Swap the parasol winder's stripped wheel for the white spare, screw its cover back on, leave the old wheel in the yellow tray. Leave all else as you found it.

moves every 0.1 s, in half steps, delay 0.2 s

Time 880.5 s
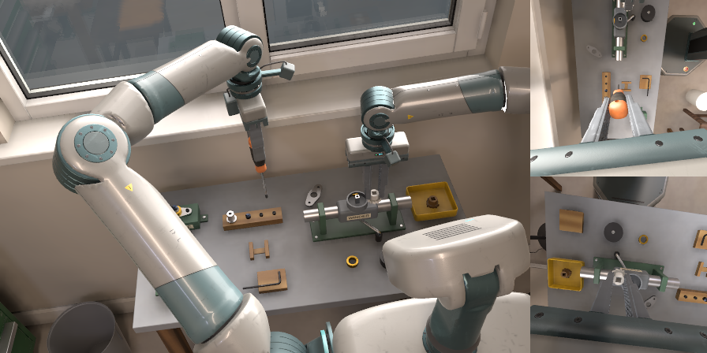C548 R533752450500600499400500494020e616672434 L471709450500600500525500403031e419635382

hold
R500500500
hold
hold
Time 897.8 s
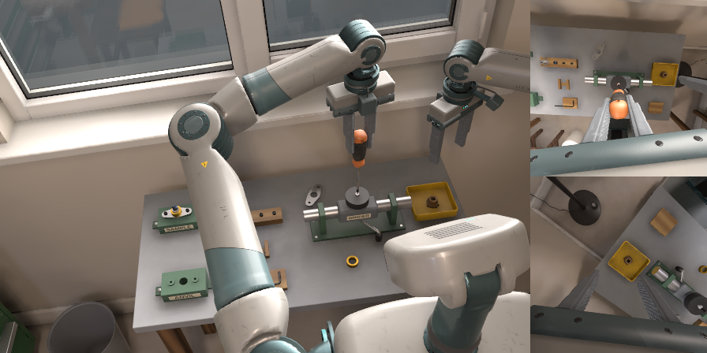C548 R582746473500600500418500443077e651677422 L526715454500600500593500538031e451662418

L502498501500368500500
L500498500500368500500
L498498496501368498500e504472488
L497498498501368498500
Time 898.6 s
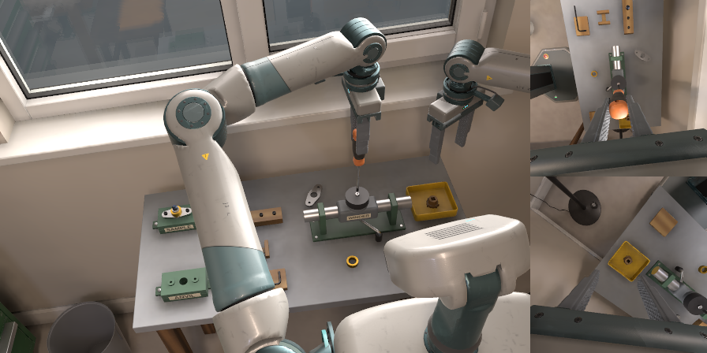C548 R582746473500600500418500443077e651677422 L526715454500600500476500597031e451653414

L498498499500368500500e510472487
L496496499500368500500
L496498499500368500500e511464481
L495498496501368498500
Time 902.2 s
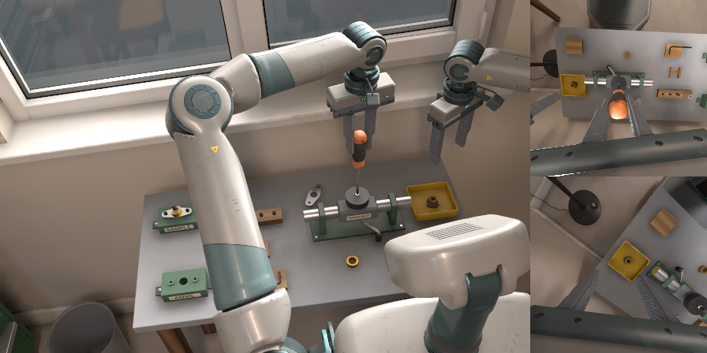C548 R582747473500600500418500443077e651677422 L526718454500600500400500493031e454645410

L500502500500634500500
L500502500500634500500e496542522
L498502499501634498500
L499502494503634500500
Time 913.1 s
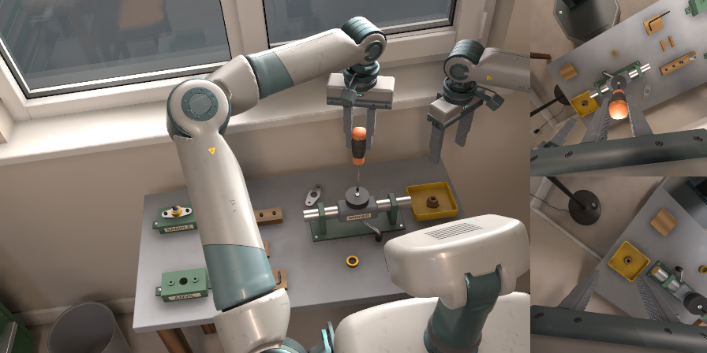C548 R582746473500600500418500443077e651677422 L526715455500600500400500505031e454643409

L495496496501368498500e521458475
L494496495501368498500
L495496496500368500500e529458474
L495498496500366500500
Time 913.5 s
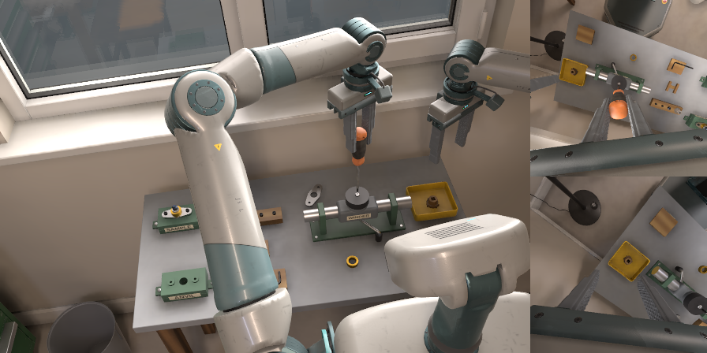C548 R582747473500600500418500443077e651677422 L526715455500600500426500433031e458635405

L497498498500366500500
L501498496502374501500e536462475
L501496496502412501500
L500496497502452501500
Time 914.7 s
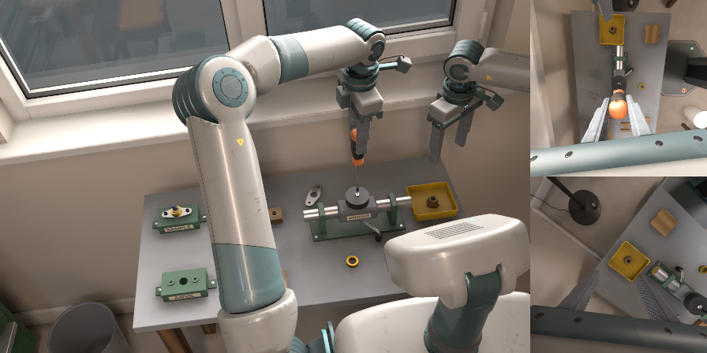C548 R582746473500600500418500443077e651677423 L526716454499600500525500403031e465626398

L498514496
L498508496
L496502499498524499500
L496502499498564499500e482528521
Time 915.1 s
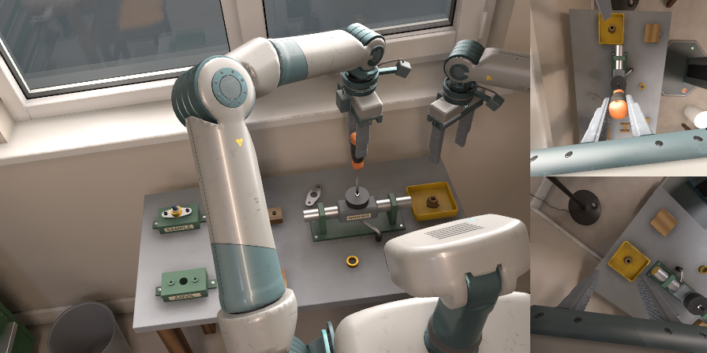C548 R582746473500600500418500443077e651677422 L526718454499600500525501403031e465626399

L497502500498602499500
L498502499500624500500
L498502499500632500500e471552536
L499502502498634499500
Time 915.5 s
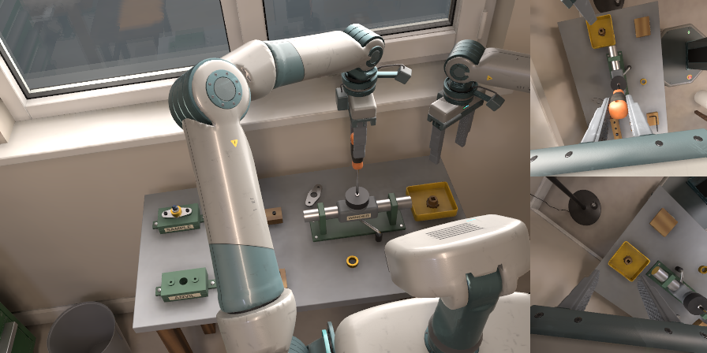C548 R582746473500600500418500443077e651677422 L526718454500600500496500400031e462629401

L499502502498634499500e479552532
L499502502498634499500
L501502498500634500500
L501502498500634500500e484548528
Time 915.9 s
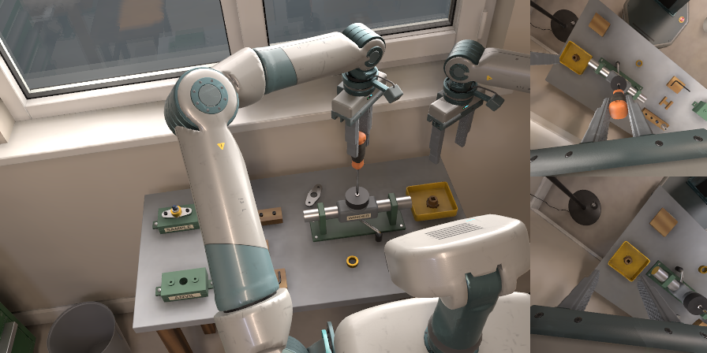C548 R582746473500600500418500443077e651677422 L526718455500600500421500439031e456639407

L501502498500634500500
L501502498500634500500e488544523
L501502498500636500500
L498502496501636498500e492542521
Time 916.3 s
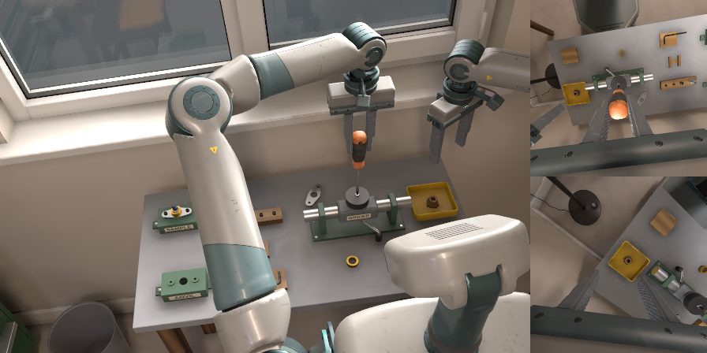C548 R582746473500600500418500443077e651677422 L526718455499600500401499512031e454646411

L498502496501634498500
L498502496501634498500
L500502500500634500500e494542518
L498502499500634500500
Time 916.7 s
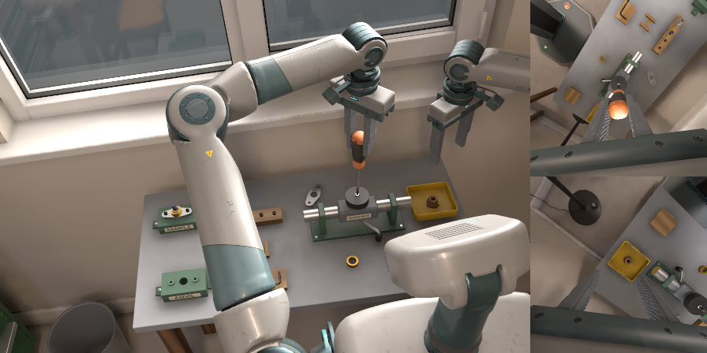C548 R582746473500600500418500443077e651677422 L527718454500600500432500573031e452651413

L500502500500634500500e496536515
L497502498501634498500
L497502500501636498500e495536514
L497502500501636498500
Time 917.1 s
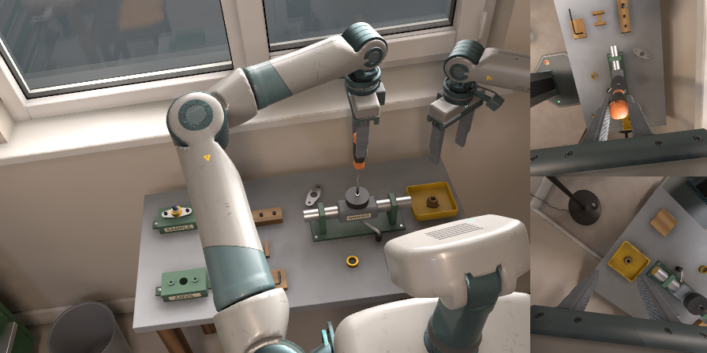C548 R582746473500600500418500443077e651677422 L527718454499600499513501599031e452658416

L497502500501634498500
L499502502501634498500e497532510
L494502501502610497500
L497502498504570498500
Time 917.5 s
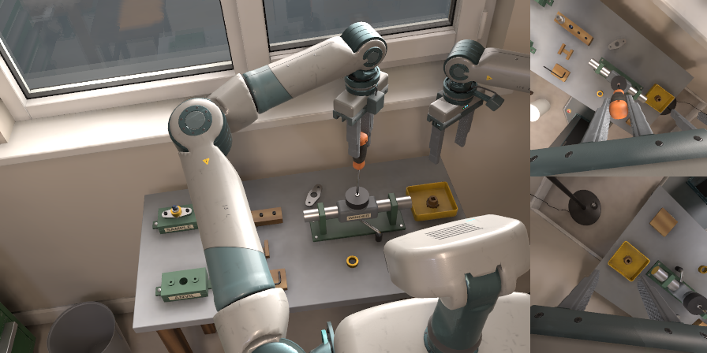C548 R582746473500600500418500443077e651677422 L527718454499600499579502561031e451664419

L498502499504532498500
hold
hold
hold
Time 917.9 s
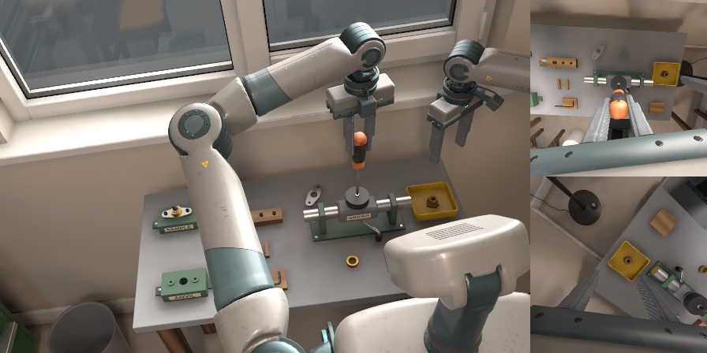C548 R582746473500600500418500443077e651677422 L526718454500600499597501526031e451665419

L498490499
L500480497503494500500
L500478497503456500500
L499484494503414500500e497478490
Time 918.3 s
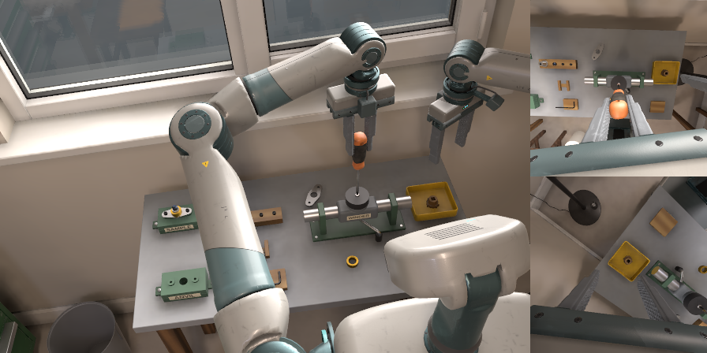C548 R582746473500600500418500443077e651677423 L526718454499600499597501525031e451665419

L498492496501384498500e500474490
L500496500500372500500e503472490
L501498498500368500500
L501498498500368500500e507472490
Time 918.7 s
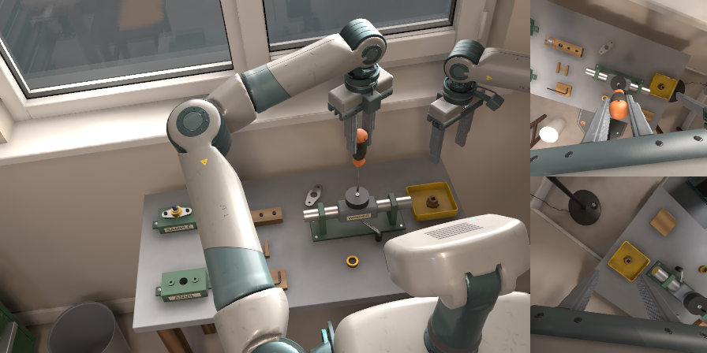C548 R582746473500600500418500443077e651677422 L526716454500600500580500560031e451662417

L498498499500368500500
L500496500500368500500e507470488
L499498502500368500500
L499498502500366500500e511466486
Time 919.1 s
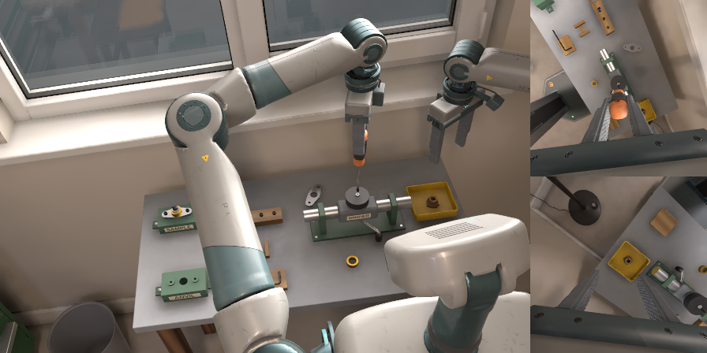C548 R582746473500600500418500443077e651677422 L527716454500600500515500599031e451656415

L497498500500366500500
L497496500500366500500
L495498496501368498500e512464484
L496498499500368500500
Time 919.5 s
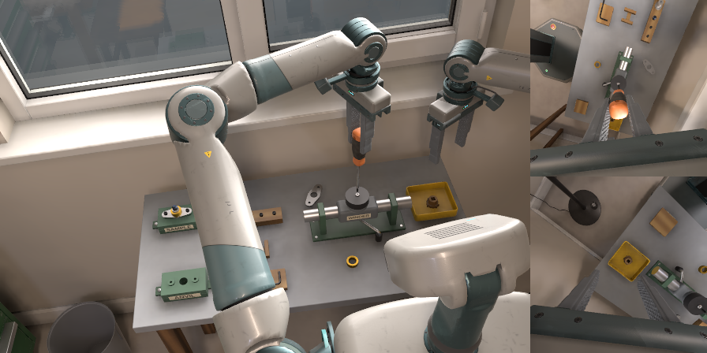C548 R582747473500600500418500443077e651677422 L527716455500600500440500580031e453650413

L496498499500368500500
L497498498500366500500e518464483
L500496497502366501500
L498496496502366501500
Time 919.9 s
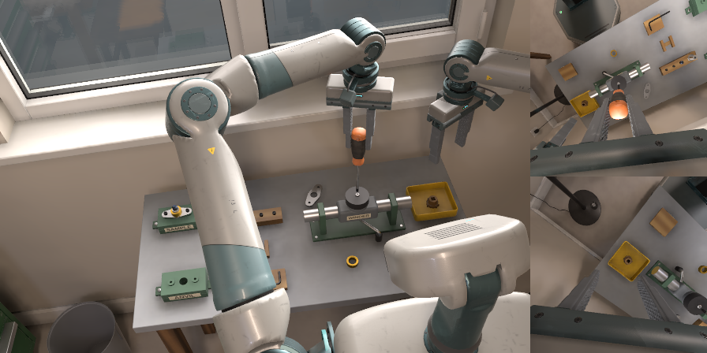C548 R582746473500600500418500443077e651677422 L526716455500600500400500505031e455643409

L494496495501368498500e521462478
L495498496501368498500e523460475
L494498495501368498500
L497498498500366500500e533460475
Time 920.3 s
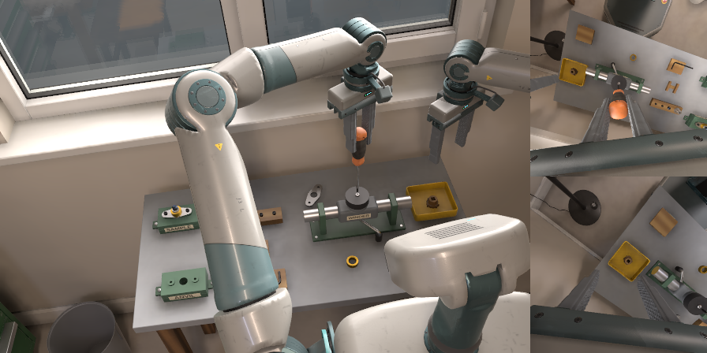C548 R582747473500600500418500443077e651677422 L526716455500600500426500433031e458635404

L495496496500366500500
L497496498500374500500
L501496496502412501500
L501498496502452501500
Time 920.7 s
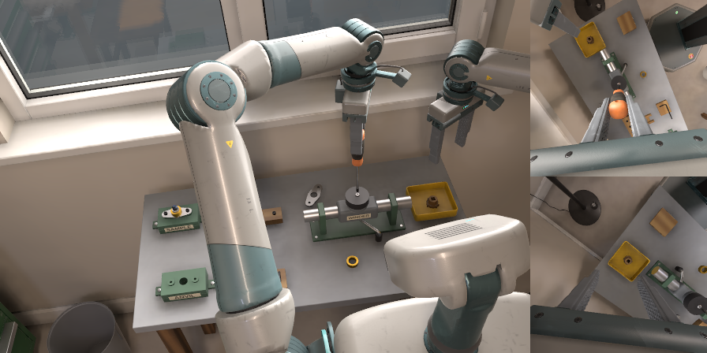C548 R582746473500600500418500443077e651677422 L526716455500600500495500400031e463628399

hold
hold
hold
hold
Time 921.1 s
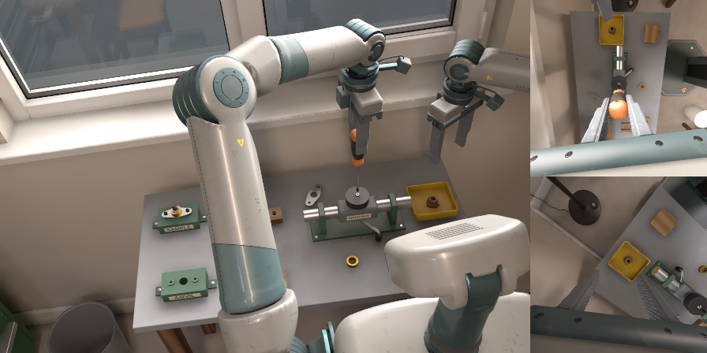C548 R582746473500600500418500443077e651677422 L526716454499600500525500403031e465626398

hold
L496502495
L496506492
L495512494
L496514495
L498512496
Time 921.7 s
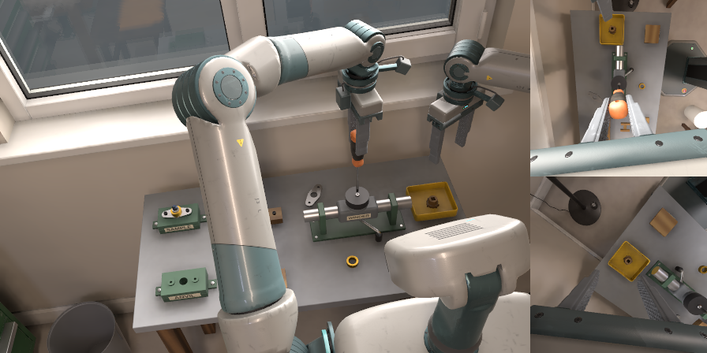C548 R582746473500600500418500443077e651677422 L526716454499600500525500403031e465626398

L500506497500508500500e502508507
L497502498500544500500e491520516
L496502502498586499500
L496502502498616499500e469546535
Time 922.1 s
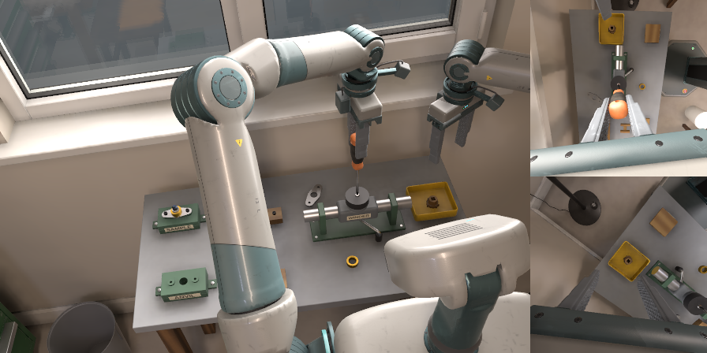C548 R582746473500600500418500443077e651677422 L526718454500600501522501403031e464627399

L496502502498628499500
L500502500500632500500
L500502500500634500500e477552535
L500502500500634500500
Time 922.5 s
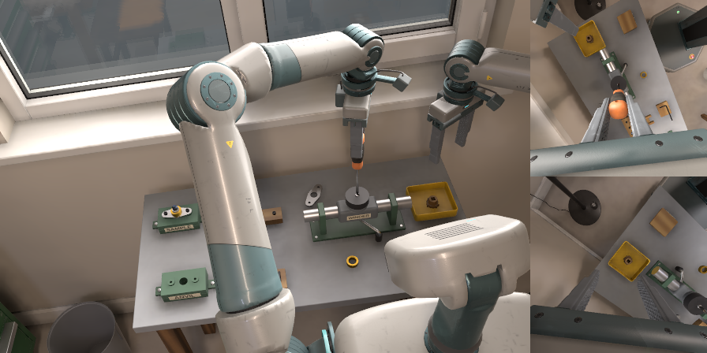C548 R582746473500600500418500443077e651677422 L526718454500600500459500409031e459634404

L500502500500634500500
L500502500500634500500e484550528
L501502498500634500500
L501502498500634500500e489546524
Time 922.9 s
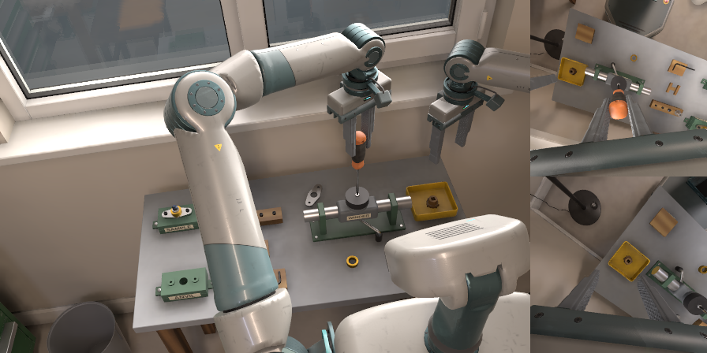C548 R582746473500600500418500443077e651677422 L526718455500600500410500456031e456640407

L501502498500634500500
L501502498500634500500e491544523
L501502498500636500500
L497502498501636498500e490540520
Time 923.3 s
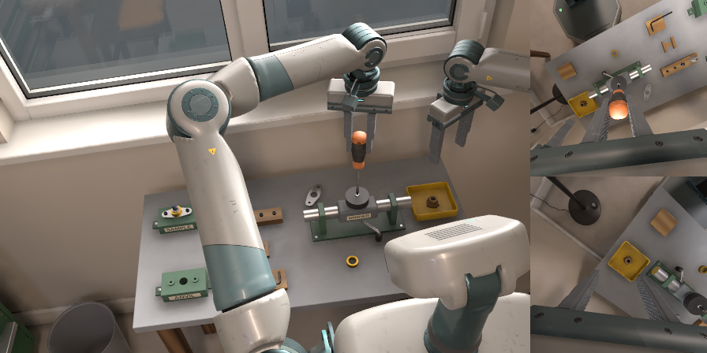C548 R582746473500600500418500443077e651677422 L527718455499600500409500541031e453649412

L497500498501634498500
L497500498501634498500
L496500499501634498500e495538516
L496500499501634498500
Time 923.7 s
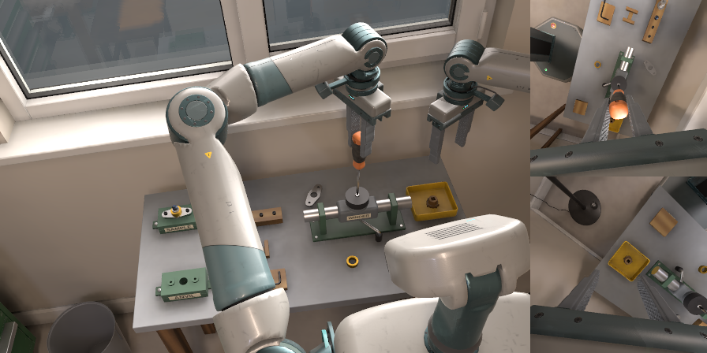C548 R582746473500600500418500443077e651677422 L527718454500600499465500594031e451655415

L497500498503634500500
L498500499503634500500e499534514
L497500500503634500500
L497500500503634500500e500532513
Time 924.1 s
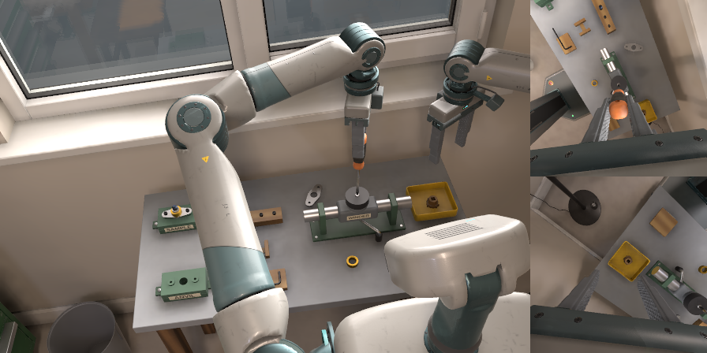C548 R582746473500600500418500443077e651677422 L526718454500600499532501595031e451659416

L497500500503626500500
L499500502503590500500
hold
hold
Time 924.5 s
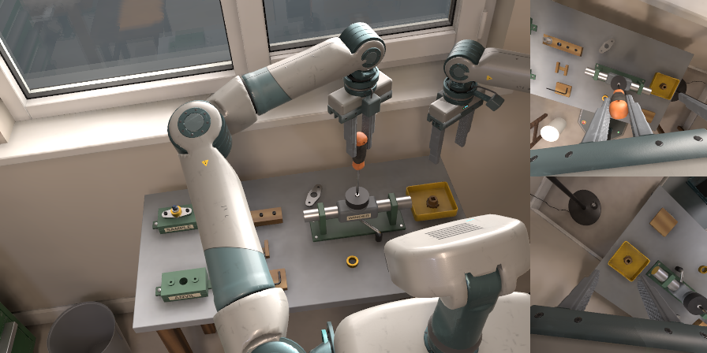C548 R582746473500600500418500443077e651677422 L526718454500600499593501537031e451665419

hold
hold
hold
L498490499
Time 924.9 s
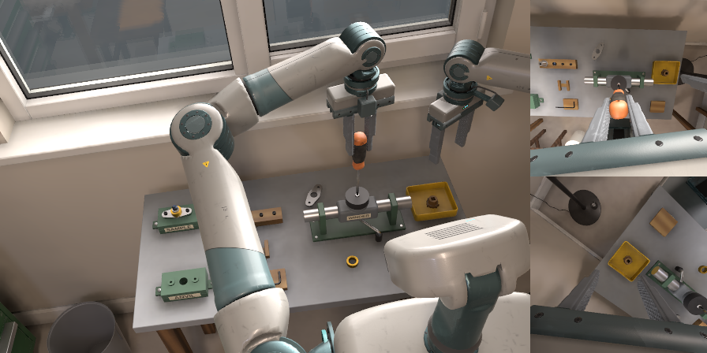C548 R582746473500600500418500443077e651677422 L526718454499600498597501525031e451666419

L495480496504492498500e495486494
L495478496504456498500e497476490
L499484494503414500500e500472490
L501492496500384500500e506474492
L502496497500372500500e509472492
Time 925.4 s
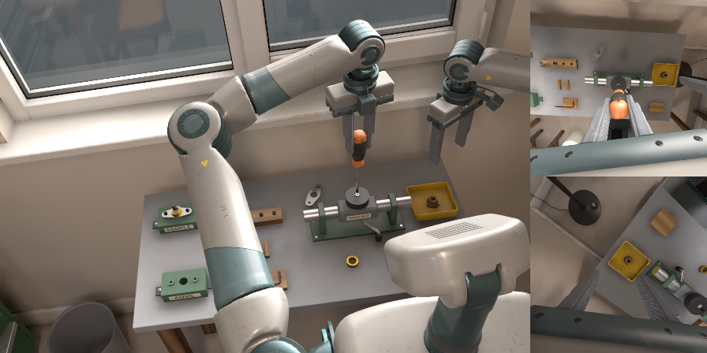C548 R582747473500600500418500443077e651677422 L526716454500600500593500538031e450663418

L501498498500368500500
L500498500500368500500
L500498500500368500500e508470489
L500498500500368500500
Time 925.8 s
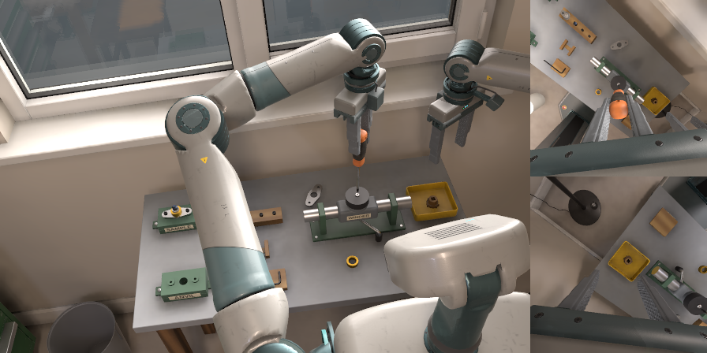C548 R582747473500600500418500443077e651677422 L526716454500600500551500586031e451659416

L500496500500366500500
L497496500500366500500e510468487
L497498500500366500500
L496498499500368500500e512464484
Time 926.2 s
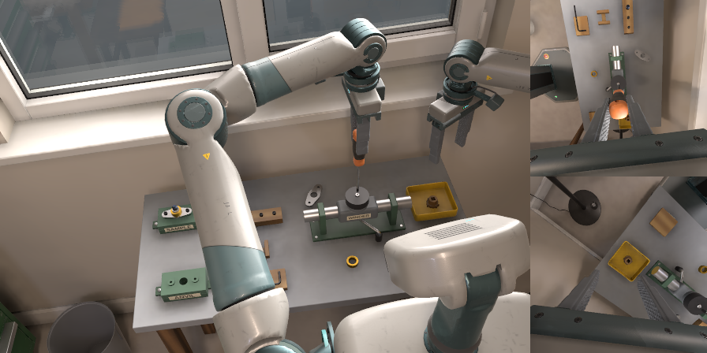C548 R582746473500600500418500443077e651677422 L527716455500600500476500597031e452653414

L497498500500368500500
L500496497502368501500
L500496497502366501500e516464482
L495498496501366498500
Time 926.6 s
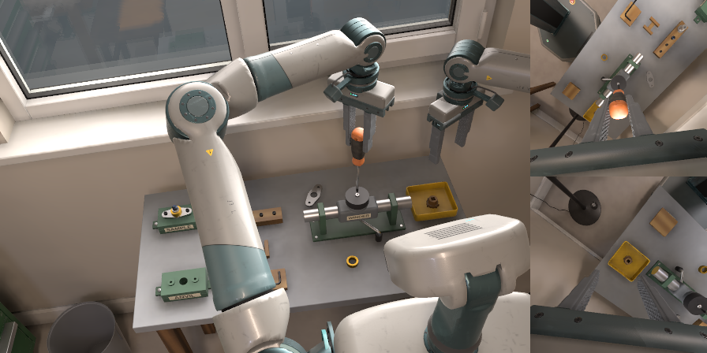C548 R582746473500600500418500443077e651677422 L526716455500600500414500551031e453647411

L494498498501366498500e515460479
L496498499500368500500
L495496496500368500500e527458477
L497498498500368500500
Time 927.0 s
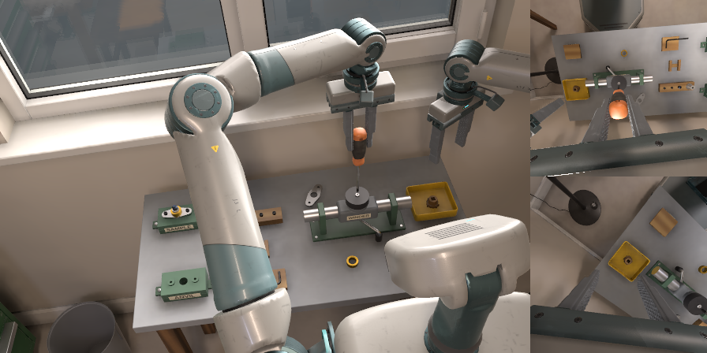C548 R582746473500600500418500443077e651677422 L526716455500600500406500466031e456638406

L494496495501366498500e529458474
L495498496500366500500e532460474
L495496496500366500500
L500498493502374501500
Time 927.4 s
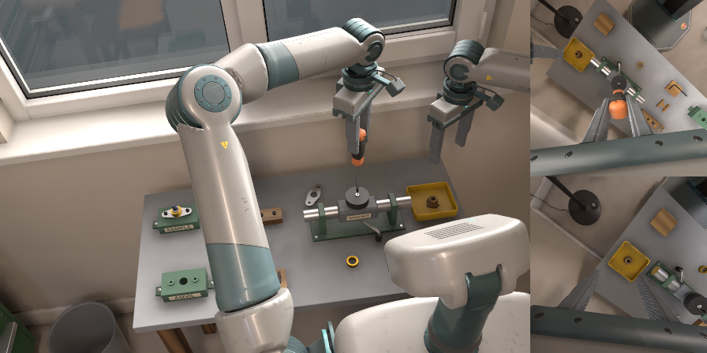C548 R582747473500600500418500443077e651677422 L526716455500600500457500410031e461631402

L501496496502412501500
L501498496502454501500
hold
hold
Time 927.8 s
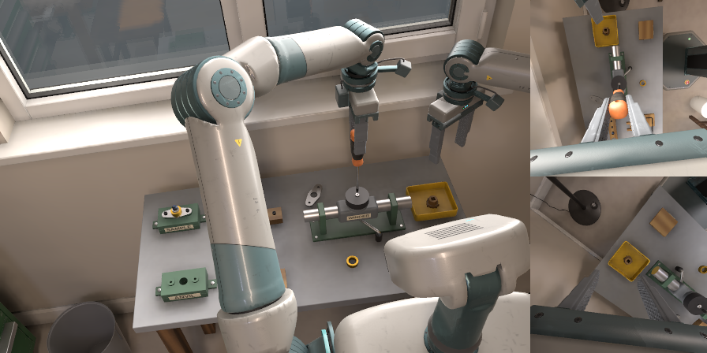C548 R582746473500600500418500443077e651677422 L526716455500600500518500402031e465626398

L495498496501498498500
hold
hold
L498496499500500500500
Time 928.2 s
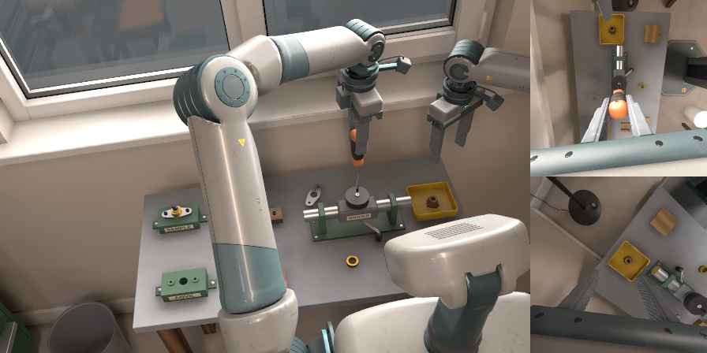C548 R582746473500600500418500443077e651677423 L526716454500600500525500403031e465625398

hold
hold
hold
L496504495
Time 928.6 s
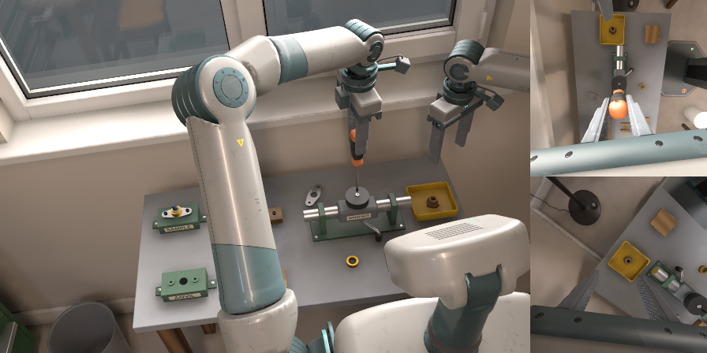C548 R582746473500600500418500443077e651677422 L526716455500600500525500403031e465626398

L496510492
L496516492e504506505
L498518496500508500500e503510510
L498512496500544500500e491522518
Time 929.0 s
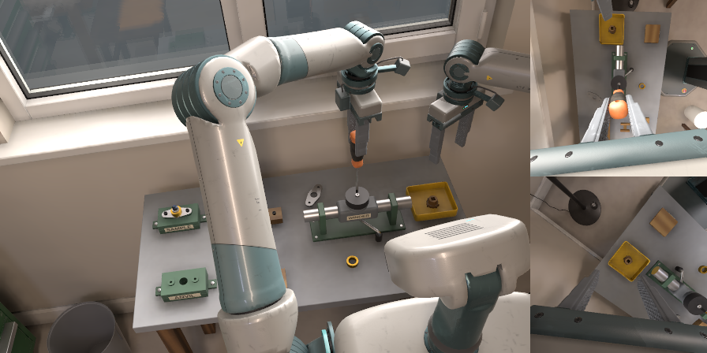C548 R582746473500600500418500443077e651677422 L525717454500600500525500403031e465626398

L497506498500588500500e476538529
L497504498500620500500
L499504502497632500500e466554539
L499504502497636500500
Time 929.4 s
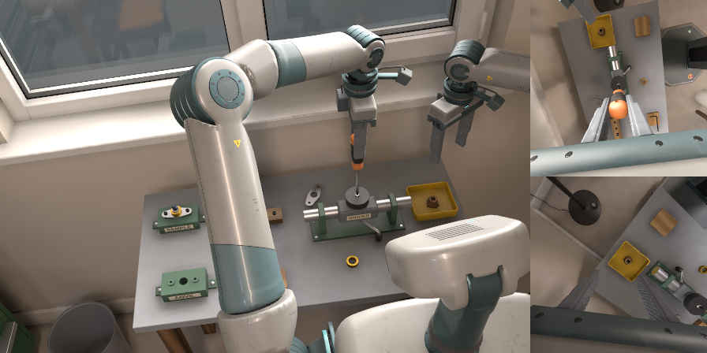C548 R582746473500600500418500443077e651677422 L526718454500600501485501401031e462629401

L499504502497638500500e474554535
L500504497500638500500
L500504497500638500500
L498504496500638500500e480552530
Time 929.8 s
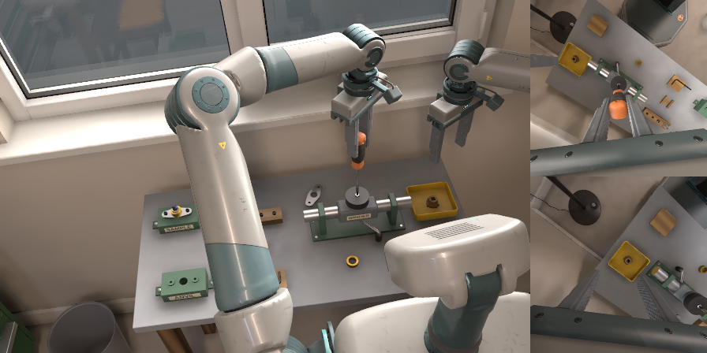C548 R582747473500600500418500443077e651677423 L526718454500600500419500442031e457637406

L496504499498638499500
L497504498498638499500e485548526
L500504497499640502500
L502504494500642503500e495544524
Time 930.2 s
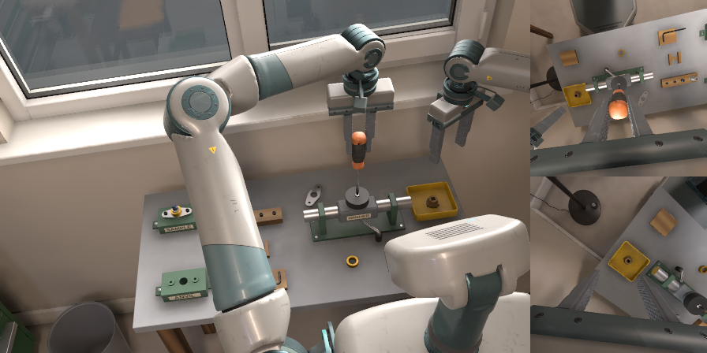C548 R582746473500600500418500443077e651677422 L526718454501600500401501517031e453645410

L499504492502634501500
L496504495500598500500
hold
hold
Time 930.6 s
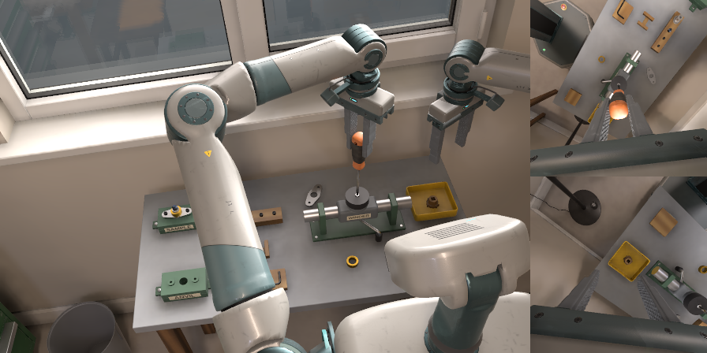C548 R582746473500600500418500443077e651677423 L527718454500600501433499574031e452650412

hold
hold
hold
L498504499499500502500
L497500500499494502500
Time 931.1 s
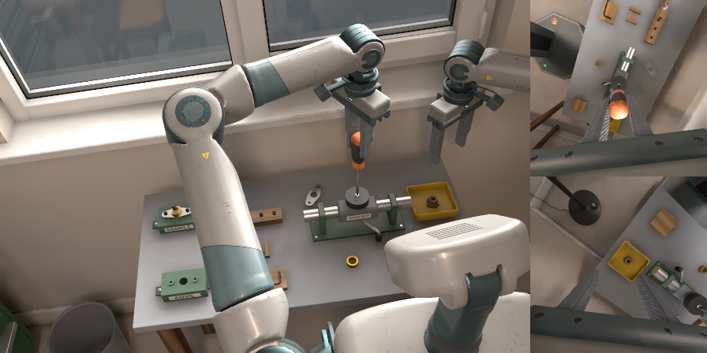C548 R582746473500600500418500443077e651677423 L526718454501600500443500582031e451652413

L489480502e506488495
L476460502500496503500
L439454515498504509500
L407464521498512513500
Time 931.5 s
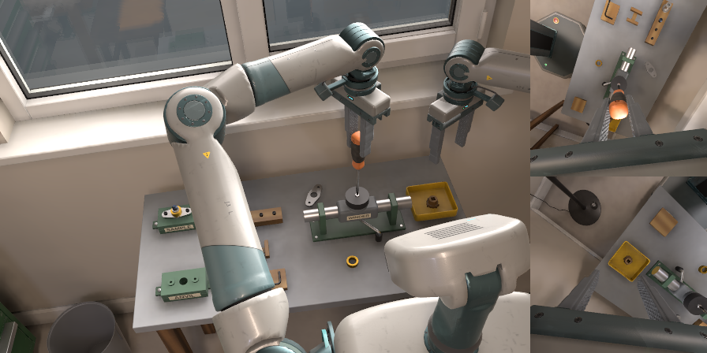C548 R582747473500600500418500443077e651677422 L525716455500600499441500581031e451650412

L379480529496518515500
L367486536495520516500e454510488
L363486538495520516500e457508488
L361486536495520516500e461508489
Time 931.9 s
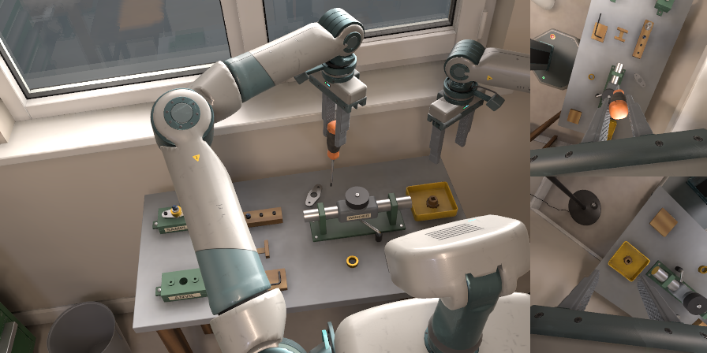C548 R582746473500600500418500443077e651677422 L507712460492600498449498586031e444651410

L362488535495520516500e464508488
L364492536495520516500
L363504538495518516500
L368518534497518518500
